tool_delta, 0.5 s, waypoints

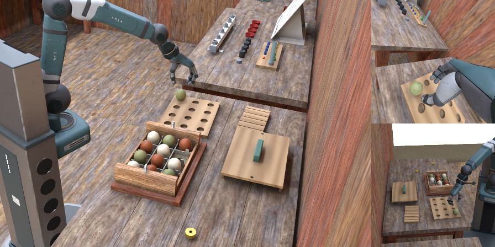R 27 747 1484, -5 100 4, 97 4 24, 45, tips 15 17 124, 21 76 125, 4 77 126. Base. Camera 858, 3 54 84, 100 -6 0

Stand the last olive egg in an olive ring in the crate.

R518506521500501499500t500500500i500500500m500499500 B500500500
